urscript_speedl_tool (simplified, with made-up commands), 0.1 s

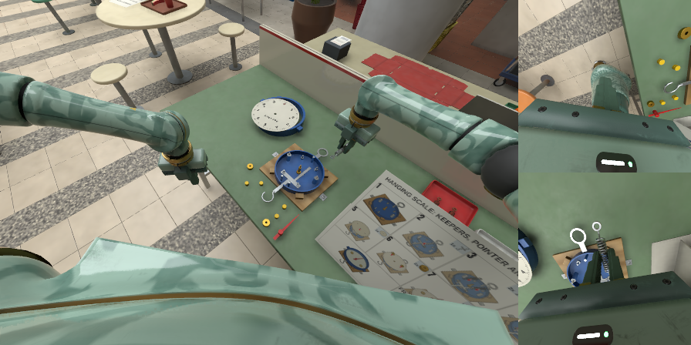R 285 498 408, 0 100 0, 62 0 -78, 14. L -195 502 284, 0 100 0, 99 0 10, 0. Base. Head 9 58. Camera 633, 0 85 53, 100 0 0

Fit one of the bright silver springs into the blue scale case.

right: speedl(in_tool([-0.160, -0.166, 0.065, 0.00, 0.00, 0.00]), a=5)
right: rq_move(255)
left: speedl(in_tool([0.000, 0.000, 0.000, 0.00, 0.00, 0.00]), a=5)
left: rq_move(255)
set_base([0.000, 0.000, 0.00])
set_head([0.00, 0.00])
